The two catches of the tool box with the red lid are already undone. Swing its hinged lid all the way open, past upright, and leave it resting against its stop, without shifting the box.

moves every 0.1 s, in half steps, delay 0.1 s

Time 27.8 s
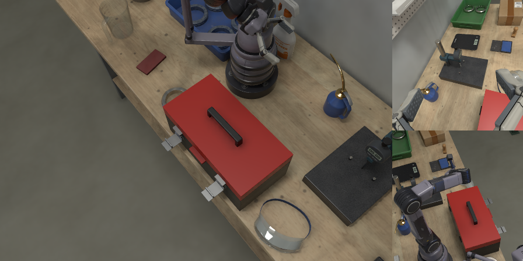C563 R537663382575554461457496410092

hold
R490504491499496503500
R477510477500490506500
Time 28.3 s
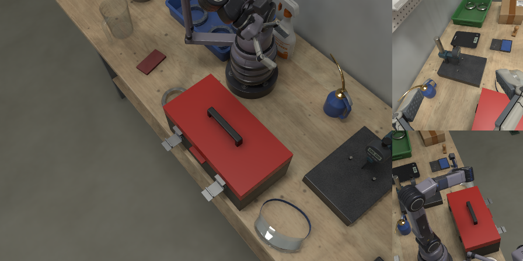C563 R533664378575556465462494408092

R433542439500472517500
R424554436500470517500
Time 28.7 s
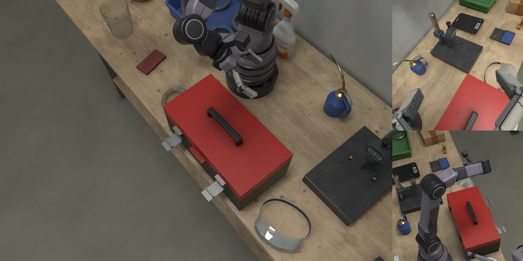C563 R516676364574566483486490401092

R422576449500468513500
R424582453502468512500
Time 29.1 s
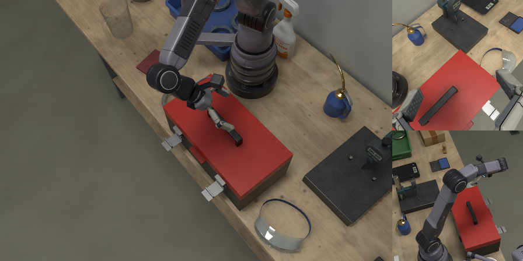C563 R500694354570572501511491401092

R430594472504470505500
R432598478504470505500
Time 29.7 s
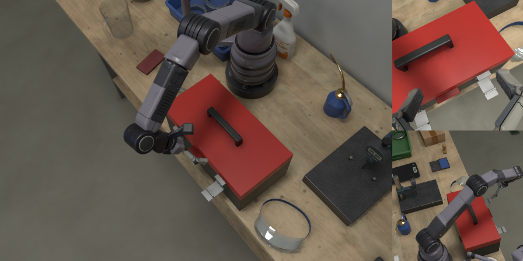C563 R481723348563574524540495409092

R451604507506474500500
R459596510506476500500
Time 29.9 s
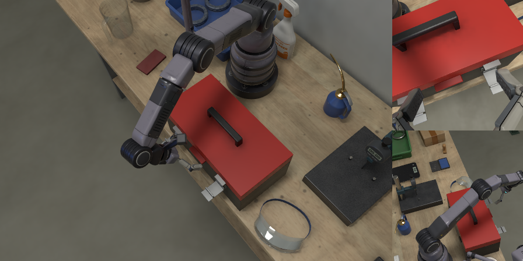C563 R475735349561573532550497413092

R471578513504482499500
R477564513504486499500
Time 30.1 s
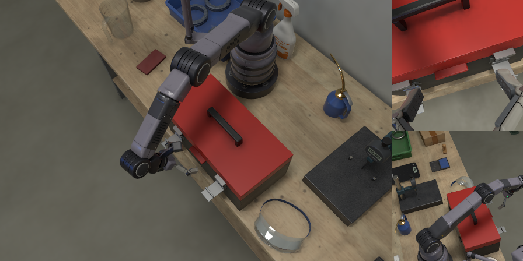C563 R471745350558572539557499418092

R486540507504490499500
hold
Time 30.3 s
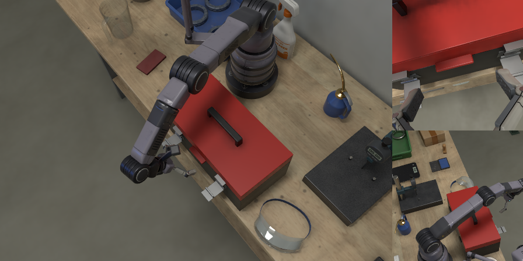C563 R469751351556571543560500420092

R500502500
hold
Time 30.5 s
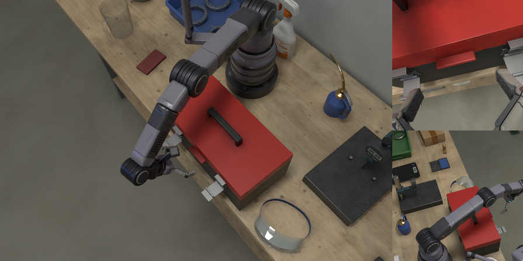C563 R469752351556570544561500421092

R500500500500500500490
R506506506
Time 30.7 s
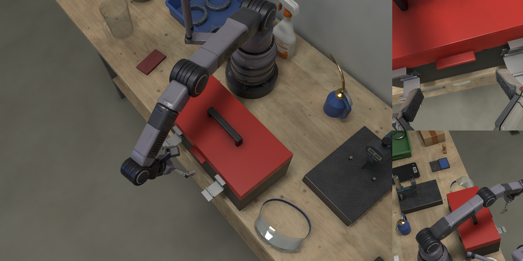C563 R469752351556570544561500421092

R516518515
R528528524498502501500
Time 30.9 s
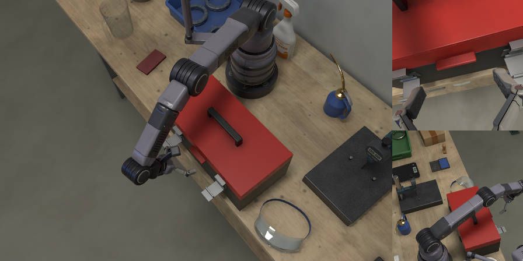C563 R470753353556570544561500421082

R534532528
R530532525
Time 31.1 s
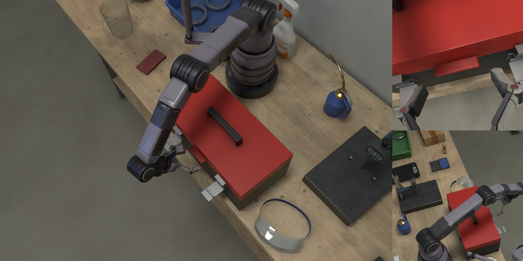C563 R473756355556571543561500421082

R521526518
R515518512
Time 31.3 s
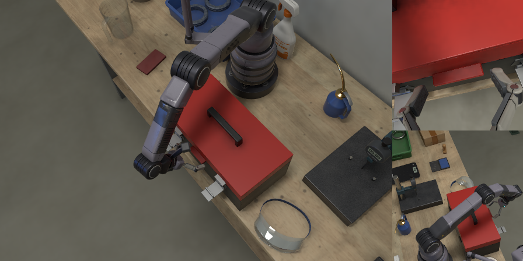C563 R476760358556571543561500420082

R508510505
R503504503
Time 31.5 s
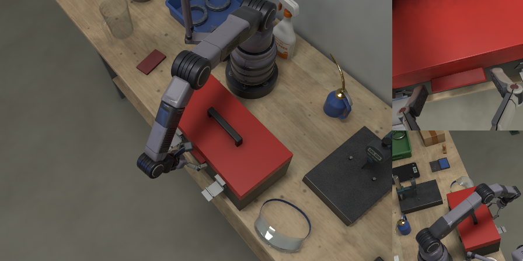C563 R477761359556571543561500420082

R503502501
R500500500
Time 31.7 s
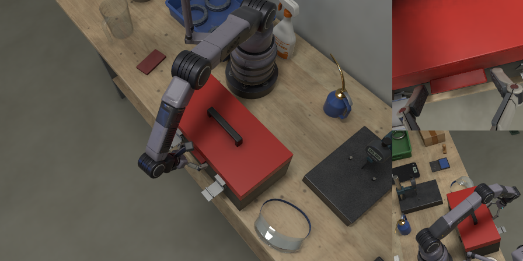C563 R478761359556571543561500421082

R500500500500500500477
hold
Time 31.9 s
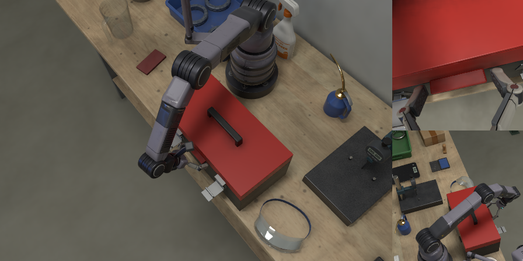C563 R478761359556571543561500421082

hold
hold
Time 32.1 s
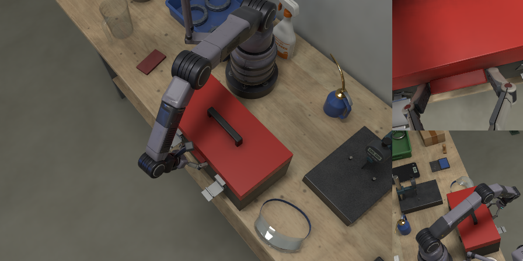C563 R478761359556571542561499420070

hold
hold
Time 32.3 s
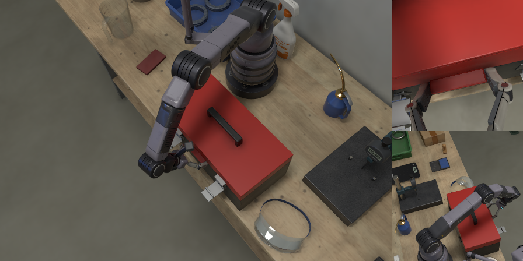C563 R478761359556571542561499420070

hold
hold
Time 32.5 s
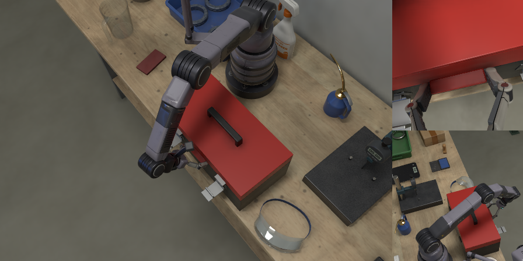C563 R478761359556571542561499420070

R500488500499500503500
R501474502496500506500
R503454503495500510500
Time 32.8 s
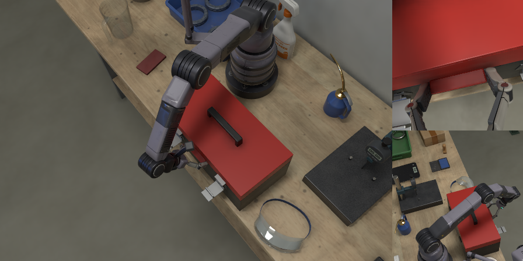C563 R478760359555572542561500420070

R506438504493500511500
R512422510490500514500
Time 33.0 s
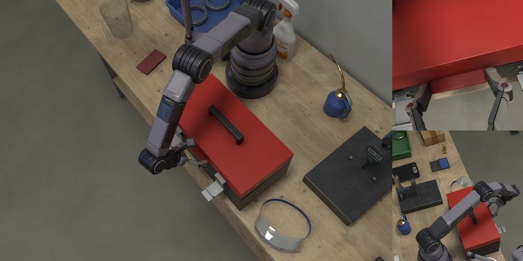C563 R478756359553575540561500421070

R519410517487500517500
R527406522486500520500
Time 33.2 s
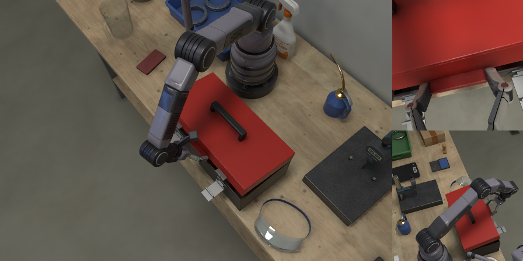C563 R480746361548580536561500421070

R535408528486500520500
R542414534485500518500
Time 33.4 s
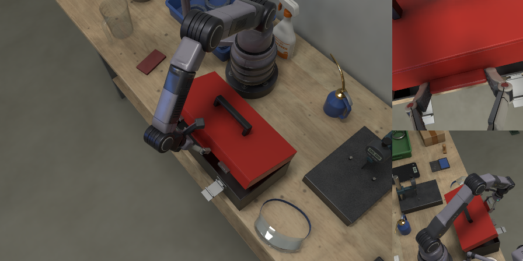C563 R483736363541586532561500421070

R550420537485500518500
R555428542485500518500
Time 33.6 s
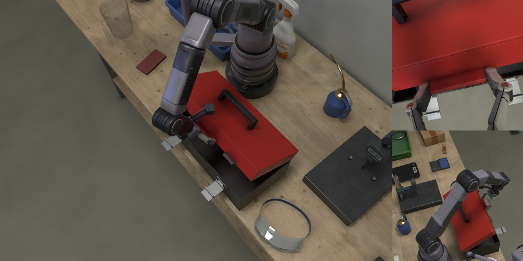C563 R488727367535590527561500420070

R560436544485500518500
R564444549487500517500
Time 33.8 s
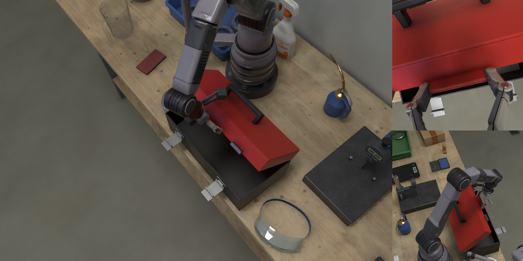C563 R494720371528594521560500420070

R570454553487500517500
R573464556485500518500
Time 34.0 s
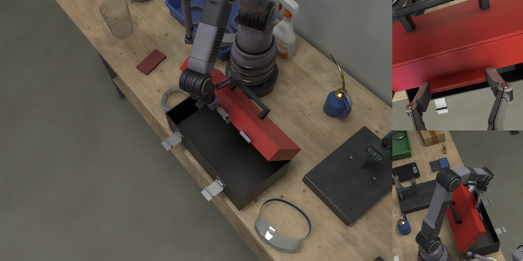C563 R501714376521596516560500420070

R577472560486498520500
R577484561488498519500
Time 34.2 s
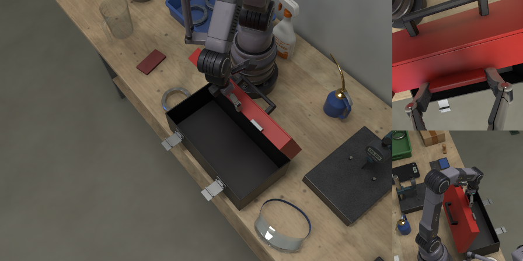C563 R509709382514599510560499420070

R577494560487500517500
R569502556488500515500
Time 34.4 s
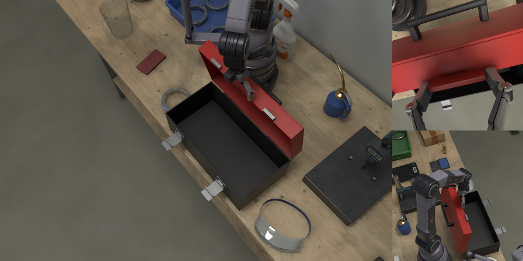C563 R517707389507600505561500420070

R561508550490500514500
R548512540493500511500
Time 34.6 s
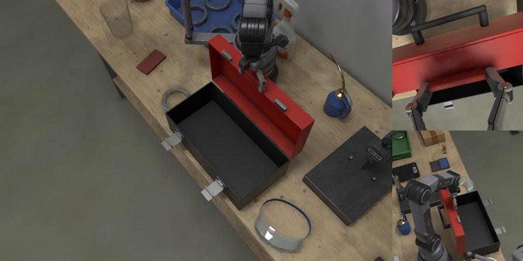C563 R523707393502600501560499420070

R537514531495500508500
R523512523496500508500
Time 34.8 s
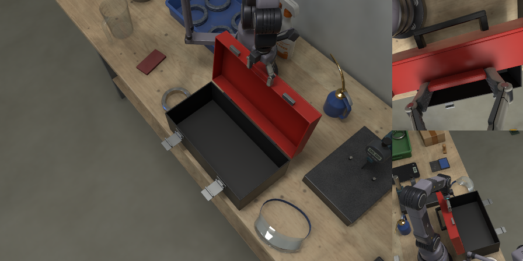C563 R528708397498600497561499420070

R514510516
R506508506501500502500
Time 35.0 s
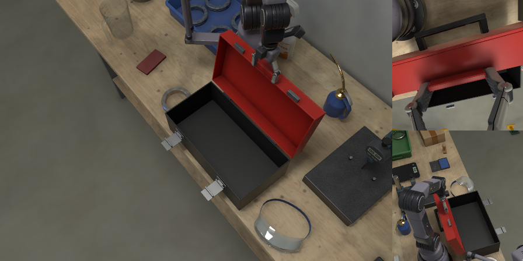C563 R531708400495600495561499421070

hold
R497504499
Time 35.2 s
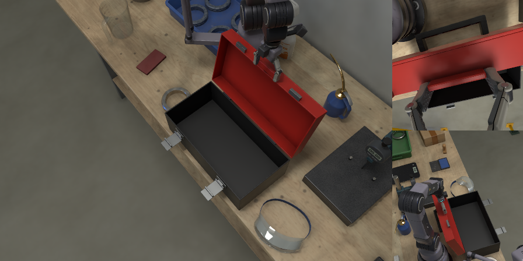C563 R532709401494600494561499421070

hold
R500498500500500500500
hold
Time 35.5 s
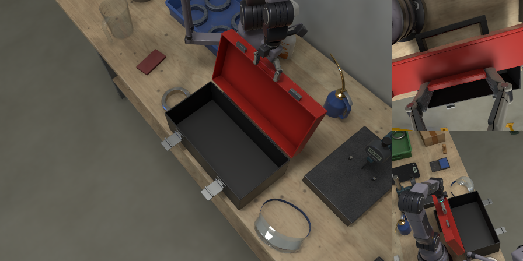C563 R532709401494600494561499421070

hold
hold
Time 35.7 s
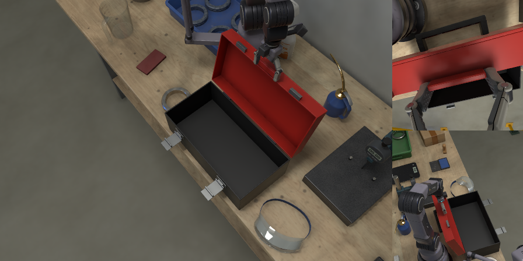C563 R533709401494600494561499421070

R499500498500500500510
hold
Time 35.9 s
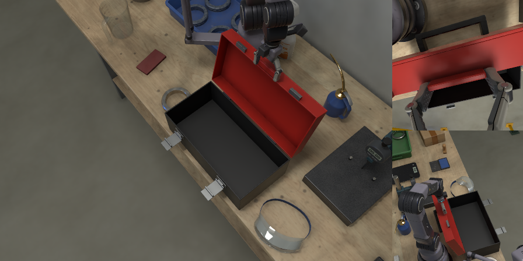C563 R532709401494600494561499421072

hold
hold
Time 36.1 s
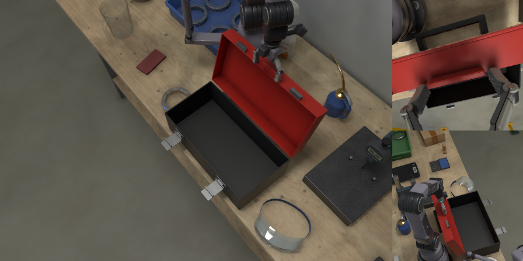C563 R532709401494600494561499421080

R500498500500500500512
R501488496
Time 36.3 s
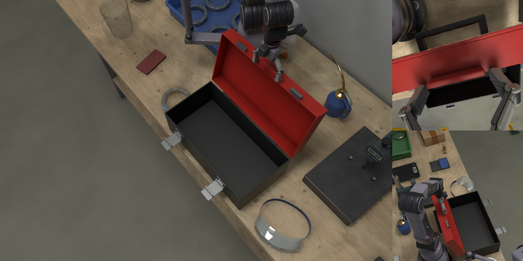C563 R532709401494600494561499421083

R501474491498500501500
R506454476489500498500
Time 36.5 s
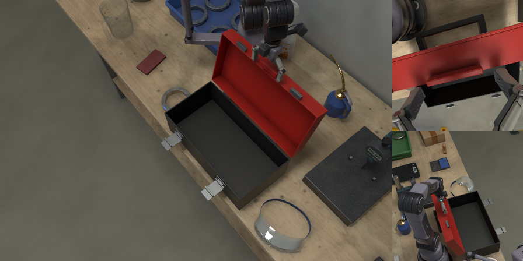C563 R533707400494600494561499421092

R512440457475500494500
R517434434461498491500
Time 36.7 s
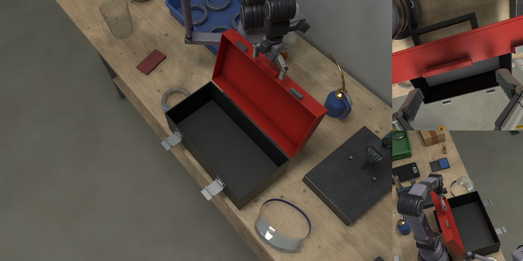C563 R533701397496599488561493421092

R518436419450496490500
R516440415445498490500
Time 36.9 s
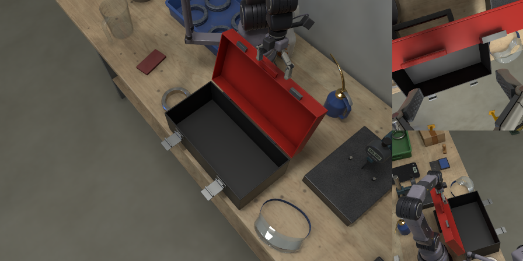C563 R535694390499596473561479424092

R514446421446498492500
R509456437455498493500
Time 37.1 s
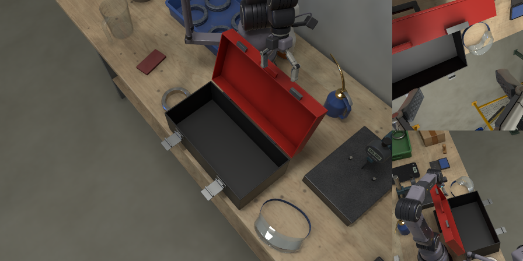C563 R538687379504586450560458432092

R505466456466500495500
R502480476482500498500
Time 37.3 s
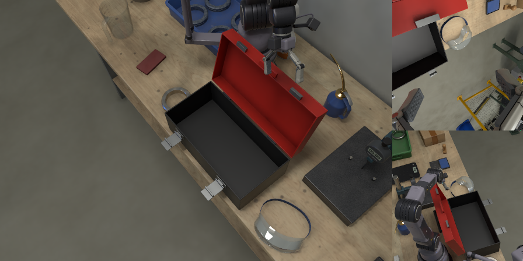C563 R538683374506579439560448438092

R501494491493500498500
R499500498
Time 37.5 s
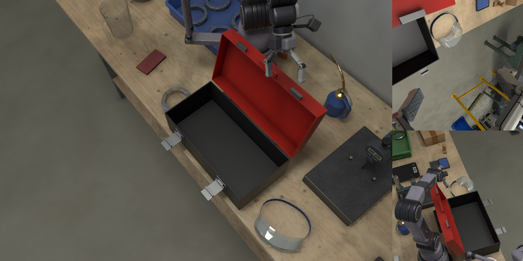C563 R538682372506577437559446440092

hold
hold
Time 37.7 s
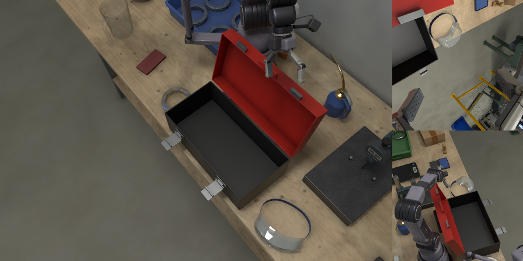C563 R538682372506577437559446440092

hold
hold
